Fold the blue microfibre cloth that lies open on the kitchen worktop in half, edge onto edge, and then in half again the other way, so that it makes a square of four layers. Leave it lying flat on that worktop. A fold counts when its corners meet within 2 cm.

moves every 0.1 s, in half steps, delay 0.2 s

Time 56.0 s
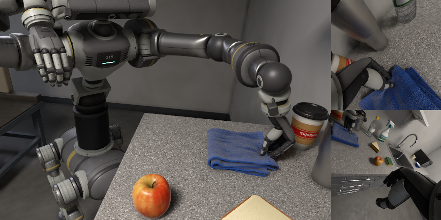C526 R443549383500600500560500420040t513513604i518566605m503566605r490566602l477568592e357534381 L573593378464593505408464516004t513470606i518454606m503453607r489458603l477453592e551542458

Lt501480493i498511496m501506497
Lt503467485i497518492m501510494
Lt505459478i497523489m501512493
hold
hold
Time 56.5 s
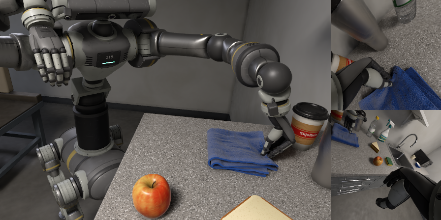C526 R443549383500600500560500420040t513513604i518566605m503566605r490566602l477568592e357534381 L573593378464593505408464516000t513468606i518455606m502457606r489462602l477460592e551542458

hold
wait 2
L500496500t503465481i497520491m497510494r500498501l499499500
L503492500t501482492i498505498m496499498r499490502l497491501
L507492498t500506498i499489500m498487499r500480501l498482501
L510496498t500517499i500487499m499483499r500482500l500477500
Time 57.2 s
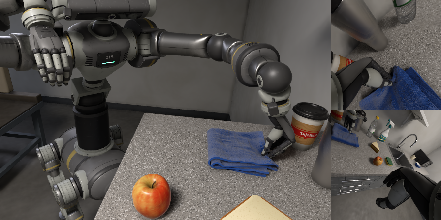C526 R443549383500600500560500420040t513513604i518566605m503566605r490566602l477568592e357534381 L573593378464593505408464516000t513467606i518455606m506457606r489460602l477459592e551542458

L508504499t500520499i500483498m499485499r501489499l502485499
L503510500t500513500i500489499m499491500r501492499
L500514500t500504500i500495500l501498499
L497514500m500499500
L497510500
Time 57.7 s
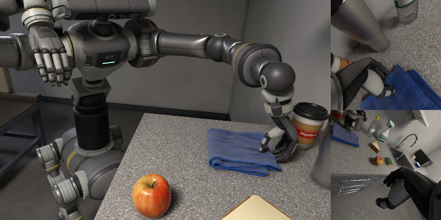C526 R443549383500600500560500420040t513513604i518566605m503566605r490566602l477568592e357534381 L574593378464593505408464516035t513485604i518437605m503437605r490439602l477436592e551542457

hold
hold
L497504500t500497500i500502500m500501500r500502500l500502500
L494504501502502504500t500494500i500505500m500505500r500505500l500505500
L494504501501502508500r500505500l500505500
L494504501502500510500t500495500i500504500m500505500r500505500l500505500
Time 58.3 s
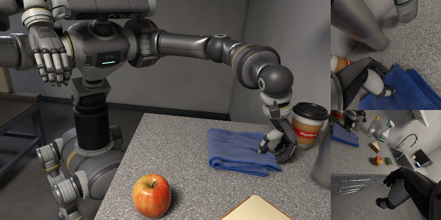C526 R443549383500600500560500420040t513513604i518566605m503566605r490566602l477568592e357534381 L574595378464593505408464516032t513483605i518439605m503438605r490438602l477437592e551543458

L494502501502500510500t500495500i500504500m500505500r500505500l500505500
L494502501501500511500t500495500i500504500m500505500r500505500l500505500
L496502502501500511500t500495500i500504500m500505500r500505500l500505500
L497502500502500510500t500495500i500504500m500505500r500505500l500505500
L496500499t500494499i500504500m500505500r500505500l500505500
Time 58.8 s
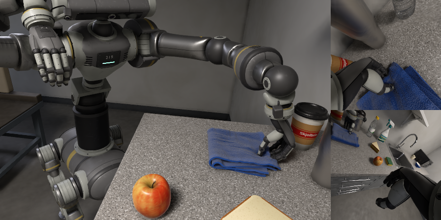C526 R443549383500600500560500420040t513513604i518566605m503566605r490566602l477568592e357534381 L572595378456589507412455516017t513476605i518446605m503446605r490446602l477445592e550544456

L497500500500500503500t500494499i500505500m500505500r500505500l500505500
L499498502t500494500i500505500m500505500r500505500l500505500
L499498502i500506500m500505500r500505500l500505500
Lt500493500i500506500m500506500r500506500l500505500
L498500499t500495499i500507499m500507499r500506500l500505500
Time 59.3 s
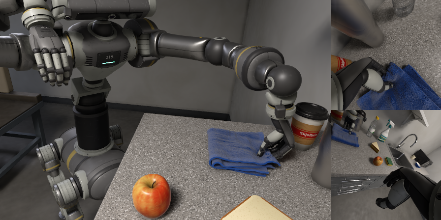C526 R443549383500600500560500420040t513513604i518566605m503566605r490566602l477568592e357534381 L571595378452587508414452515007t513472605i518451606m503453606r490454602l477453592e550545455

Li500509498m500508499r500506500l500505500
Lt501486496i499507498m501504498
Lt502472490i498512495m501506496r500502499
Lt504461482i497518492m502509494
Lt505459478i498520490m501511493
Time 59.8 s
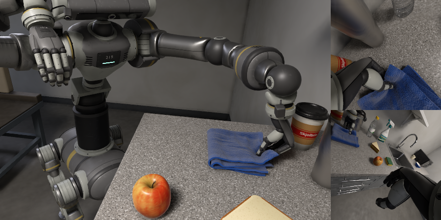C526 R443549383500600500560500420040t513513604i518566605m503566605r490566602l477568592e357534381 L571595378452587508414452515004t512473606i518456606m503457607r490462603l477460592e550545455

hold
hold
hold
hold
L500490500
L499476502e499480502
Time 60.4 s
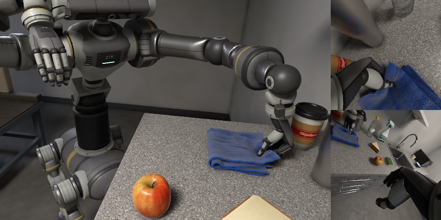C526 R443549383500600500560500420040t513513604i518566605m503566605r490566602l477568592e357534381 L571595378452587508414452515002t513470606i518455606m507456606r490462602l477460592e550545455

L493462502500500497500e502472507
L487454503499500492500e506470512
L485454503499500492500
L483458502499500492500
L489476501
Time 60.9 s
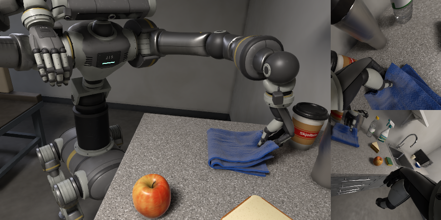C526 R443549383500600500560500420040t513513604i518566605m503566605r490566602l477568592e357534380 L569586379456589507412455515002t513470606i518455606m507455606r490462602l477460592e550540457

hold
hold
hold
L500498500
L497494500498500499500
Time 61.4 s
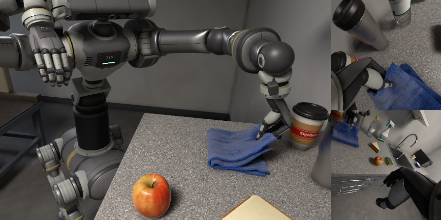C526 R443549383500600500560500420040t513513604i518566605m503566605r490566602l477568592e357534380 L568582379458591507411457516002t513470606i518455606m507455606r490462602l477460592e551537458

L482474501498500496500
L465450502498500493500
L446436503499500492500
L433440503499500492500e491458505
L430452500499500492500e489460501
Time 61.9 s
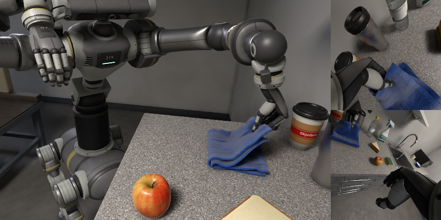C526 R443549383500600500560500420040t513513604i518566605m503566605r490566602l477568592e357534380 L562575379462592506409461516002t513469606i518455606m507455606r490462602l477460592e551533460

L432462502499500492500
L446478500501500493500
L463486501499500494500
L480494502
L494498501
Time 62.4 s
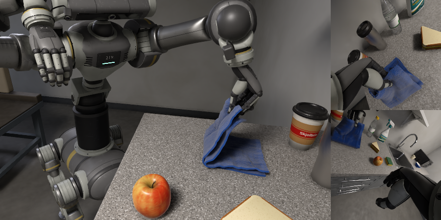C526 R443549383500600500560500420040t513513604i518566605m503566605r490566602l477568592e357534380 L546564380469595505406469516002t513469606i518455606m507455606r490462602l477460592e548524460

hold
hold
hold
hold
hold
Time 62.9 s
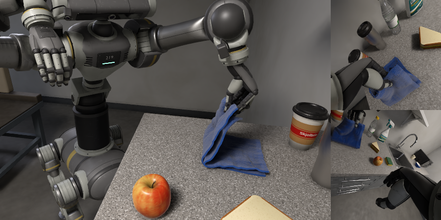C526 R443549383500600500560500420040t513513604i518566605m503566605r490566602l477568592e357534380 L544564380469595505406469516002t513469606i518455606m507455606r490462602l477460592e548524460

L500500500
hold
hold
L515506491
L531516481
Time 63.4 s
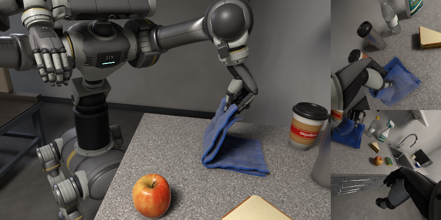C526 R443549383500600500560500420040t513513604i518566605m503566605r490566602l477568592e357534380 L544564380469595505406469516002t513469606i518455606m507455606r490462602l477460592e548524460

L543530473500500503500
L549540468
L546546468500500503500
L540548473501500506500
L527542483500500503500
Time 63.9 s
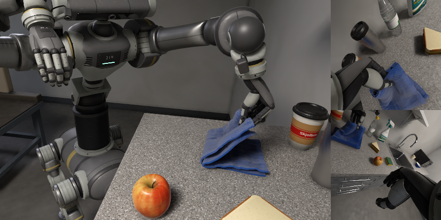C526 R443549383500600500560500420040t513513604i518566605m503566605r490566602l477568592e357534380 L554571373468595505407467516002t513469606i518455606m507455606r490462602l477460592e547528456

L518530491
L507514498
hold
L500502500
hold
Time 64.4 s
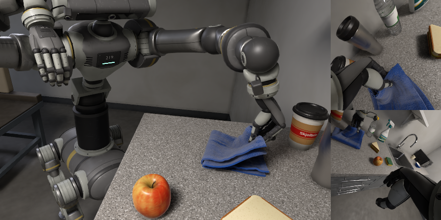C526 R443549383500600500560500420040t513513604i518566605m503566605r490566602l477568592e357534380 L559579370466594505407466516002t513469606i518455606m507455606r490462602l477460592e545535451

hold
hold
L490480510e504480511
L478460521
L465444531498500499500
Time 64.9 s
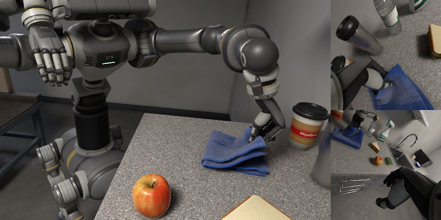C526 R443549383500600500560500420040t513513604i518566605m503566605r490566602l477568592e357534380 L559579370466594506407466516002t513469606i518455606m507455606r490462602l477460592e545535451

L456444536500500497500
L450452534501500496500
L449466525501500496500
L466482514500500497500
L490496502
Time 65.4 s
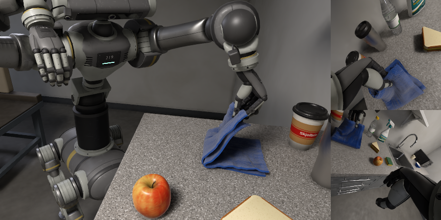C526 R443549383500600500560500420040t513513604i518566605m503566605r490566602l477568592e357534380 L548565379469595505406468516002t513469606i518455606m507455606r490462602l477460592e548526459

L519518495500500503500
L539536490501500506500e504518495
L549554490501500506500e507526495
L549562490
L545566492500500503500
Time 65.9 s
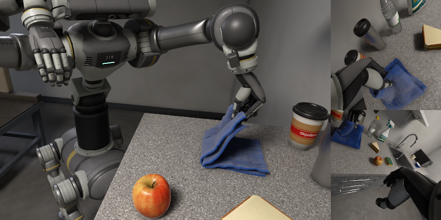C526 R443549383500600500560500420040t513513604i518566605m503566605r490566602l477568592e357534380 L551569378467594505407467516002t513469606i518455606m507455606r490462602l477460592e549527460

L536562493
L527554496
L521540496
L513522497
hold
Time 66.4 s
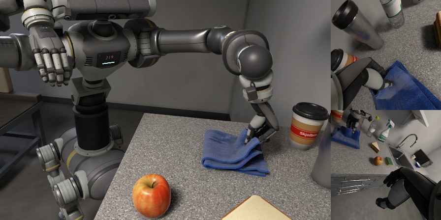C526 R443549383500600500560500420040t513513604i518566605m503566605r490566602l477568592e357534380 L560585377466594505408465516002t513469606i518455606m507455606r490462602l477460592e551536458

hold
L499500502
hold
hold
L503502500500500503500t504462480m497512494
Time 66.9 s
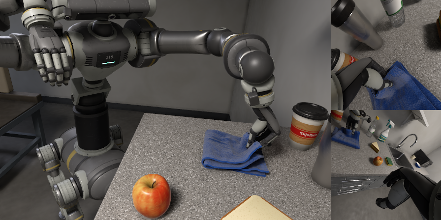C526 R443549383500600500560500420040t513513604i518566605m503566605r490566602l477568592e357534380 L561587376466594505408465516002t513469606i518455606m507455606r490462602l477460592e551538458

L506504499502500507500t503473487i499512495m497506496r499494501l498495501
L506504499502500507500t501496497i500495500m498492499r499486501l498486501
L503502500501500506500t500513499i499485499m501482500r499481501l500478500
L501500498t500517499i499485499m501485499r500482500l501482499
L503500500t500517500i499487498m501489499r501490499l501490499
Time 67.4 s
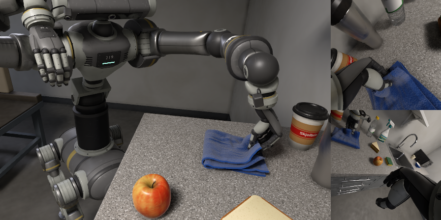C526 R443549383500600500560500420040t513513604i518566605m503566605r490566602l477568592e357534380 L562588376462592506409462516005t513468604i519451607m503450606r489452603l475451593e550539457

L506500499t500507500i500494499m500497499r501494499l501495499
L510498498i500499500
L514496496500500497500
L518494497t500499500
L521490496499500494500
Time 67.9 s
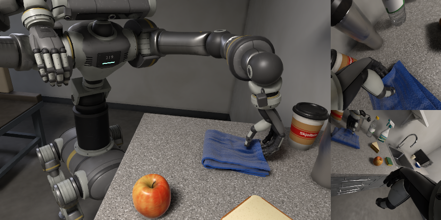C526 R443549383500600500560500420040t513513604i518566605m503566605r490566602l477568592e357534380 L564588376461592506409461516035t513485604i518437605m503437605r489437602l477435592e550539457

L521486496498500490500
L518476497497500487500
L514464498497500487500e496472502
L506448499497500485500
L496434502497500482500
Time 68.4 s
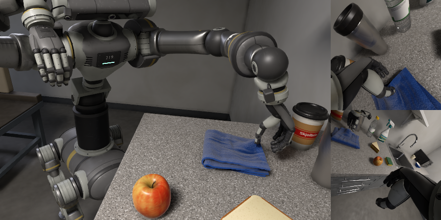C526 R443549383500600500560500420040t513513604i518566605m503566605r490566602l477568592e357534380 L569583375469595505406469516034t513484604i518437605m503437605r489437602l477435591e549538456

L482428503498500483500
L467426506498500483500
L450432508497500482500
L440444511497500482500e492454514
L443462510498500486500
